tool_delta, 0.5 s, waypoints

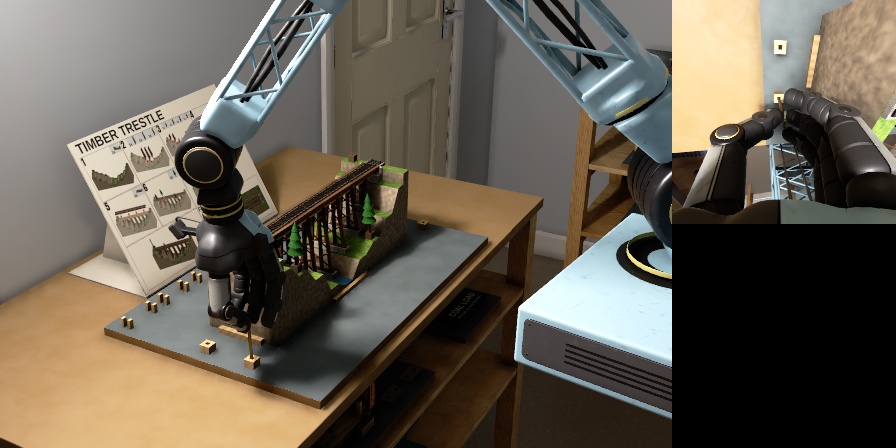R -138 727 1255, 13 99 11, 50 -16 85, 1, tips 0 -13 176, 30 9 177, 0 11 179, -30 9 177. Base. Camera 834, 0 42 91, 100 1 0

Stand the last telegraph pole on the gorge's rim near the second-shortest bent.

R498529418500500500499t500504498i500499500m500494498r500499500
